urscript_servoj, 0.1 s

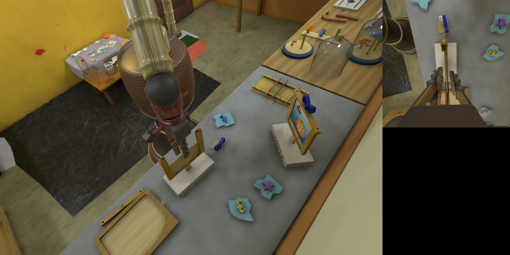R joints 34 16 31 88 1 44 -117, 530 -320 978, 0 0 -100, 99 -12 0, 18. Torso joints 262. Base. Camera 853 -519 1577, -48 38 -79, 74 66 -13
servoj([0.5869, 0.2771, 0.5460, 1.5394, 0.0109, 0.7652, -2.0455])
rq_move(220)
set_torso([0.262])
set_base([0.000, 0.000, 0.0000])

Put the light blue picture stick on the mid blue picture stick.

servoj([0.5830, 0.2317, 0.5132, 1.5445, 0.0098, 0.8385, -2.0402])
set_base([0.000, 0.000, -0.0001])
